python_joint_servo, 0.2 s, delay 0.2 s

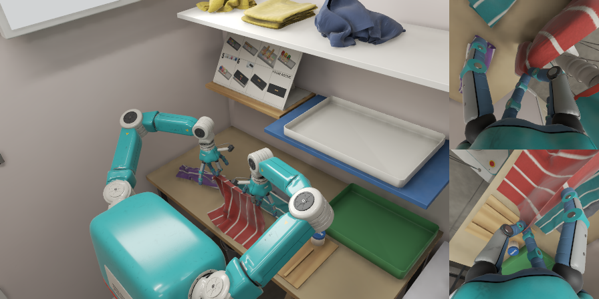R joints 120 43 -90 98 -62 74 -105, 436 -41 191, 3 11 -99, 100 0 3, 0, tips 0 -5 125, 75 0 122, 0 3 127, -75 0 122. L joints 108 70 -81 111 -67 84 -24, 434 208 194, 3 -9 -100, 5 -99 9, 0, tips 0 18 122, 75 0 122, 0 6 122, -75 0 122. Torso joints 304. Base. Camera -256 -722 1153, 51 62 -59, 73 -68 -8
right.servo_j([2.101, 0.752, -1.576, 1.708, -1.079, 1.291, -1.837])
right.gripper.move(0.000)
right.move_thumb(0.000, -0.005, 0.125)
right.move_index(0.075, 0.000, 0.122)
right.move_middle(0.000, 0.003, 0.127)
right.move_ring(-0.075, 0.000, 0.122)
left.servo_j([1.886, 1.217, -1.417, 1.937, -1.168, 1.464, -0.411])
left.gripper.move(0.000)
left.move_thumb(0.000, 0.018, 0.122)
left.move_index(0.075, 0.000, 0.122)
left.move_middle(0.000, 0.006, 0.122)
left.move_ring(-0.075, 0.000, 0.122)
torso.move(0.304)
base.move(0.000, 0.000, 0.000)

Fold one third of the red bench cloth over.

right.servo_j([2.070, 0.721, -1.593, 1.655, -1.105, 1.288, -1.869])
right.move_thumb(0.000, 0.016, 0.110)
right.move_middle(0.000, -0.029, 0.105)
left.servo_j([1.856, 1.189, -1.433, 1.901, -1.210, 1.439, -0.423])
left.move_thumb(0.000, 0.003, 0.114)
left.move_middle(0.000, 0.025, 0.107)
left.move_ring(-0.076, 0.000, 0.122)
